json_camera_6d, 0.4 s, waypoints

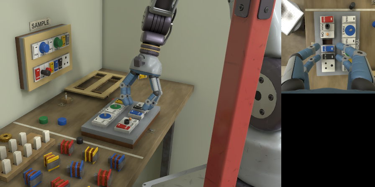R -8 30 962, -22 97 9, -92 -23 30, 42, tips 18 -28 147, 18 30 147, -18 30 147, -18 -30 147. Base. Camera 1265, 5 -91 -40
{"arm": {"position": [-0.008, 0.030, 0.962], "rotation": [-0.316, 0.022, -0.949, -0.924, -0.235, 0.302], "gripper": 0.042, "thumb": [0.018, -0.028, 0.147], "index": [0.018, 0.030, 0.147], "middle": [-0.018, 0.030, 0.147], "ring": [-0.018, -0.030, 0.147]}, "base": [0.000, 0.000, 0.000]}

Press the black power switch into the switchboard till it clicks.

{"arm": {"position": [-0.007, 0.024, 0.959], "rotation": [-0.310, 0.048, -0.950, -0.922, -0.258, 0.288], "gripper": 0.012, "thumb": [0.018, -0.016, 0.145], "index": [0.018, 0.015, 0.145], "middle": [-0.018, 0.014, 0.145], "ring": [-0.018, -0.015, 0.145]}, "base": [0.000, 0.000, 0.000]}
